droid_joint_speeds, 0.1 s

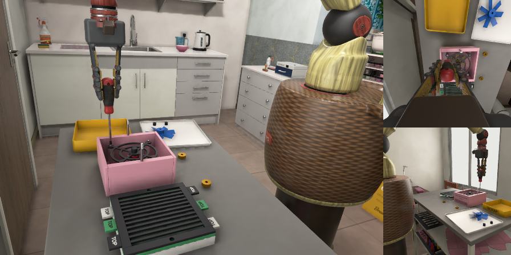R joints -10 32 23 71 1 54 76, 710 127 236, 0 1 -100, -91 -41 0, 29. Torso joints 366. Camera 510 848 434, -4 -93 -37, -100 2 7

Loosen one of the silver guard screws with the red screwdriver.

[-0.02, 0.03, -0.01, -0.03, -0.01, 0.05, -2.24, 0.84, 0.000]
